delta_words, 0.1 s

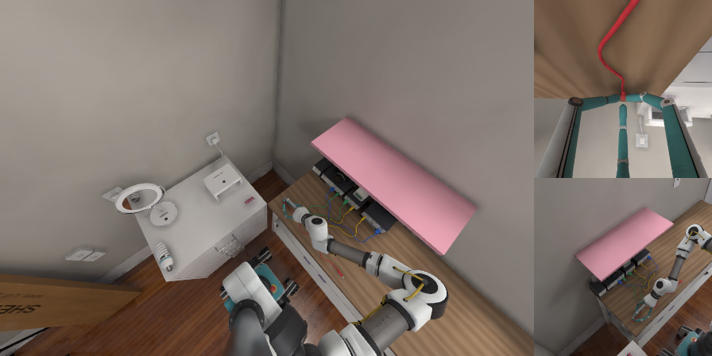R 103 976 352, -39 67 64, -92 -31 -24, 13, tips 0 -13 200, 11 7 199, -11 7 200. Base. Camera 1758, 0 88 47, 100 0 0

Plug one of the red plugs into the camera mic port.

R down 9 away 1 close 1i500500500m499500500 B500500500
